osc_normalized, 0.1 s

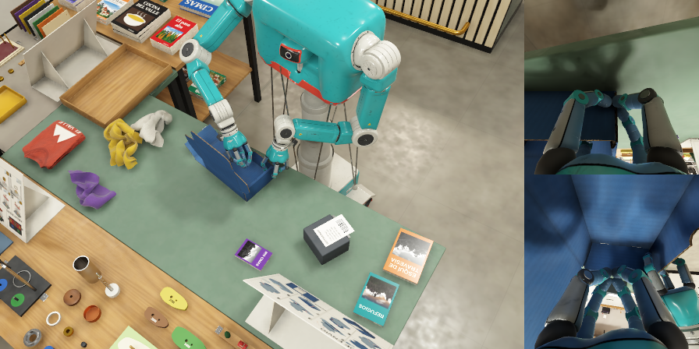R 429 40 110, 12 56 -82, -76 58 29, 5, tips 0 -9 124, 9 0 124, 0 10 124, -9 0 124. L 346 99 28, 33 -1 -94, -67 70 -24, 14, tips 0 10 115, 9 0 116, 0 -17 119, -17 0 120. Base. Camera 995 894 1501, -34 -46 -82, -72 69 -8

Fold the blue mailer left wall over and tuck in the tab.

[0.000, 0.118, -0.045, 0.044, 0.017, 0.007, 1.00, 0.000, 0.018, -0.005, -0.010, 0.000, -0.004, 0.000, -0.016, -0.005, 0.009, 0.000, -0.005, 0.000, 0.000, 0.000, 0.000, 0.000, 0.000, 1.00, 0.000, 0.000, 0.000, 0.000, 0.000, 0.000, 0.000, 0.000, 0.000, 0.000, 0.000, 0.000, 0.000, 0.000, 0.000]
